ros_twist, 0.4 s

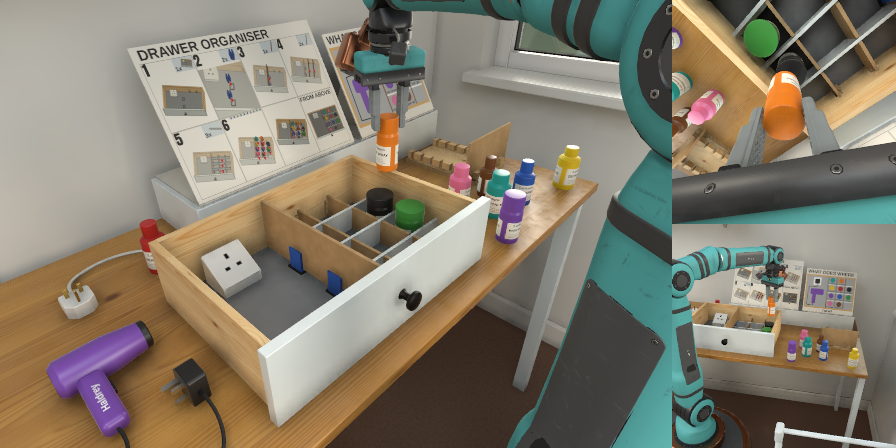R 582 -16 236, 0 -1 -100, 2 100 -1, 36. Base. Camera -120 281 500, 82 -22 -53, -29 -96 -4

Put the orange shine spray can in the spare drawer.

twist: {linear: {x: 0.058, y: 0.200, z: -0.023}, angular: {x: 0.00, y: 0.00, z: 0.42}}
gripper: {position: 0.000}
cmd_vel: {linear: {x: 0.000, y: 0.000}, angular: {z: 0.000}}
